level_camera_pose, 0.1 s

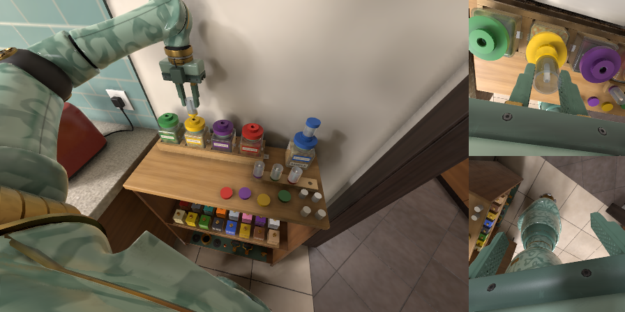R 404 140 -38, 1 100 0, 55 -1 -83, 110. L -142 260 467, 0 100 -1, 98 0 -20, 32. Base. Head 27 48. Camera 463, 0 74 67, 100 0 0
R601535241501600500555499417110 L465565367500600499598500480032 B500500500 E500500

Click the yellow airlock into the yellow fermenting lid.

L464565367500600500598500481025
